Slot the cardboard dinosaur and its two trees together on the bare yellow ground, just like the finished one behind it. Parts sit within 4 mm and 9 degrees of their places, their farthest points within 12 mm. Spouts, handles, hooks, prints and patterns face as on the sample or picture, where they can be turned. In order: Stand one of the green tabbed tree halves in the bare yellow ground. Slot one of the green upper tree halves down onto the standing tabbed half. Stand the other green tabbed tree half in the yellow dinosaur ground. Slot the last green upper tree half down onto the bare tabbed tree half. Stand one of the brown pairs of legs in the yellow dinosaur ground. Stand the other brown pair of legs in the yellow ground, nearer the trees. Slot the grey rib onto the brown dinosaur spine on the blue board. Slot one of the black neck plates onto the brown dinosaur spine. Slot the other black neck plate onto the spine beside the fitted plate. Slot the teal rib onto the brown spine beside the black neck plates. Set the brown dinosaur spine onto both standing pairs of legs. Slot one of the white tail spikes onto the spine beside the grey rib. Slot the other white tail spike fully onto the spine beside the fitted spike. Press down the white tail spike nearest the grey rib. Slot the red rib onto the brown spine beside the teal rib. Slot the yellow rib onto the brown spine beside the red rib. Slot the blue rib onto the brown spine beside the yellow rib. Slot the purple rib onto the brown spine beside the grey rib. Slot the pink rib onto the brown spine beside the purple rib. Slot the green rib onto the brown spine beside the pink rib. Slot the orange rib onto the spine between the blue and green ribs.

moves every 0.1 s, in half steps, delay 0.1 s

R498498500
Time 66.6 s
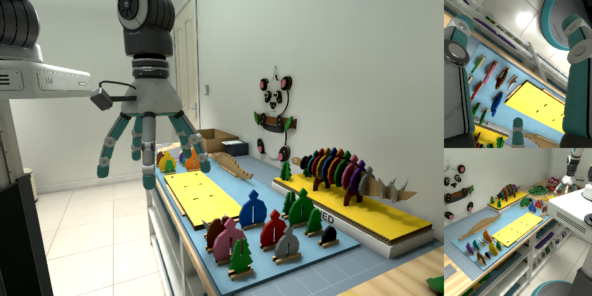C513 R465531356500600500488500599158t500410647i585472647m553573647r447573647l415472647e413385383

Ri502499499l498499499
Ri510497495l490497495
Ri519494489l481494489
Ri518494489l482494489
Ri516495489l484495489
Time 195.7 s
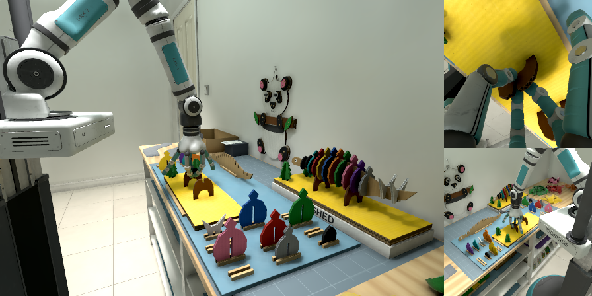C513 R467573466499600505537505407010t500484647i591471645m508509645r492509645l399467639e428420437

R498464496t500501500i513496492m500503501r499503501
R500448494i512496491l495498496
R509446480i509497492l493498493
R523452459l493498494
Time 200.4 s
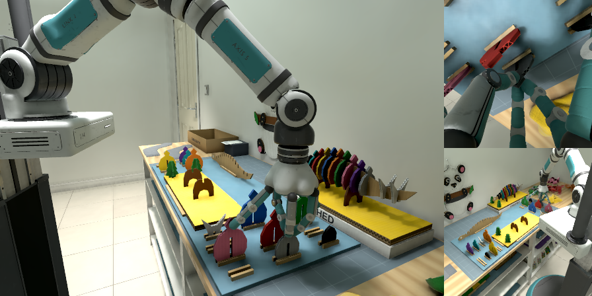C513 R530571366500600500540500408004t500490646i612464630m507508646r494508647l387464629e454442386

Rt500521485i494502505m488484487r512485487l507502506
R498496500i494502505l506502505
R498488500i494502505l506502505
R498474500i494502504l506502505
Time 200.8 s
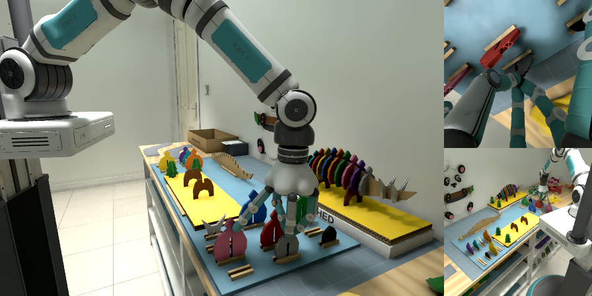C513 R530570366500600500540500408002t500492645i605466636m506508646r494508646l395466636e454442386

R498454500i494502504
R498434502i494502504
R498412508i493502504
R495400520
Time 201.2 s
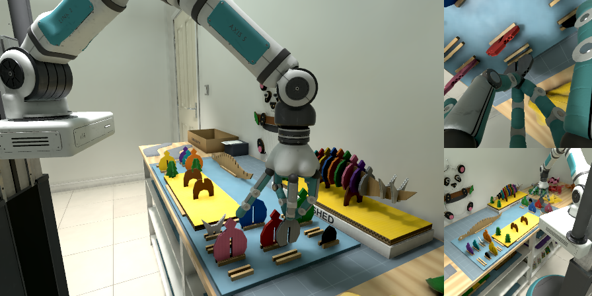C513 R530559367500600500540500408002t500492645i598468641m506508646r494508646l400467640e451437387

R491408544
R488424570i496501502
R485448599
R484468617i496501502
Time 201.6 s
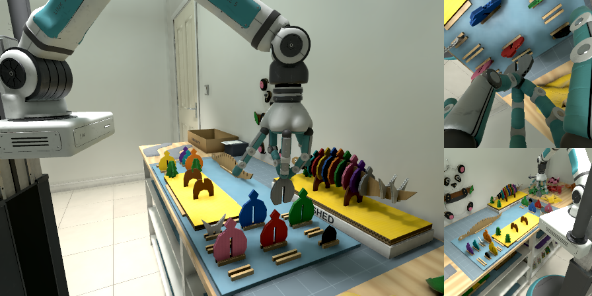C513 R528541379500600499540499408002t500492645i592470644m506508646r494508646l400468640e443426393

R482488625
R480502627
R480512625
R482514625
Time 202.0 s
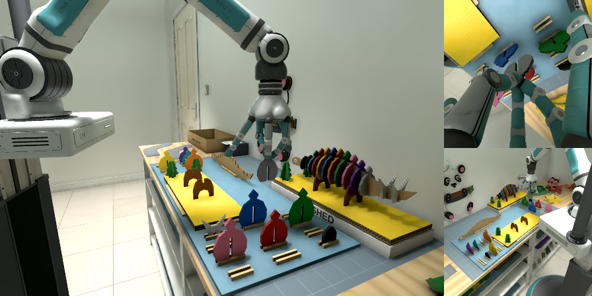C513 R524539407500600499540499408002t500492645i589471645m506508646r494508646l400468640e439421404

R482516625
R482516623
R480516623
R480516623
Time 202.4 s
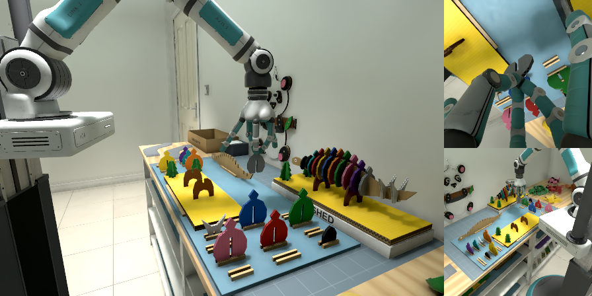C513 R521543434500600499540499408002t500492645i589471645m506508646r494508646l400468640e439422416

R482516623
R482516623
R480518623
R480518623
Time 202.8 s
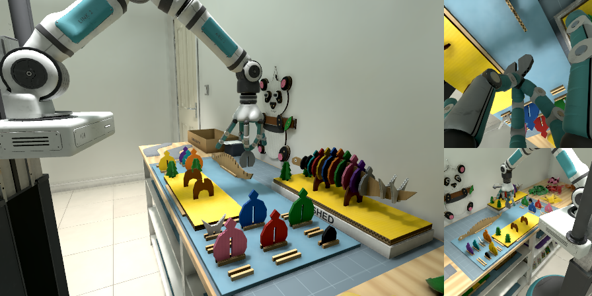C513 R517547462500600499540499408002t500492645i589471645m506508646r494508646l400468640e439426428

R482516619
R484514611
R485514591
R488514568m489484488
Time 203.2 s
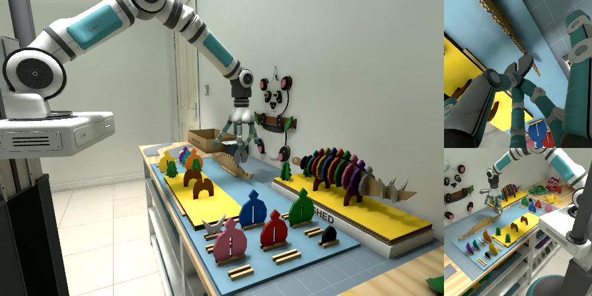C513 R513551488500600499540499408002t500492645i589471645m506508646r494508646l400468640e440433441

R493514542
R497512520
R498508504
R498500498502500500500
